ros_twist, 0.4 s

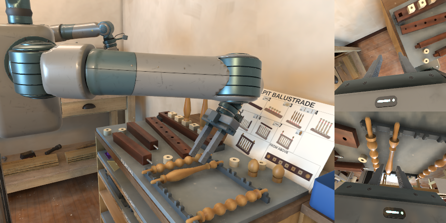R 523 -242 92, -60 -1 -80, 0 -100 1, 45. L 509 463 248, 25 -7 -97, -26 -97 0, 60. Base. Camera 33 -869 497, 48 82 -30, 87 -50 3

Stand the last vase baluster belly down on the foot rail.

right_twist: {linear: {x: 0.001, y: 0.000, z: -0.096}, angular: {x: 0.00, y: 0.00, z: 0.00}}
right_gripper: {position: 0.046}
left_twist: {linear: {x: 0.000, y: 0.000, z: 0.000}, angular: {x: 0.00, y: 0.00, z: 0.00}}
left_gripper: {position: 0.060}
cmd_vel: {linear: {x: 0.000, y: 0.000}, angular: {z: 0.000}}
